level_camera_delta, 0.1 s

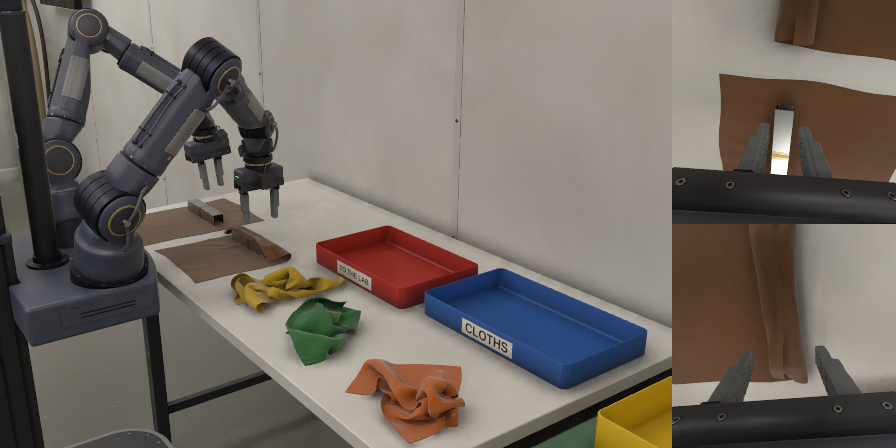R -194 608 1823, -1 100 0, 83 1 55, 65. L -337 584 2029, 9 100 5, -83 10 -55, 30. Base. Camera 1504, -1 33 94, 100 2 0

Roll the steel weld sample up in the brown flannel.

R500499499500500500500 L499499499500500501501 B500500500
